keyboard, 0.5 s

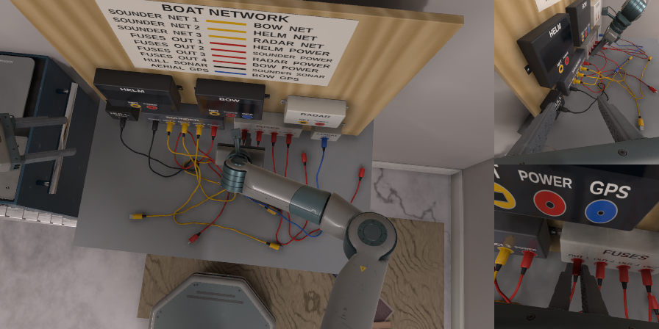R -6 1178 336, 6 80 60, 99 0 -10, 15. L -460 1005 290, 76 59 28, 35 0 -94, 77. Base. Camera 1271, 0 98 21, 100 0 0

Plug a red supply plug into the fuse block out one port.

R> z17
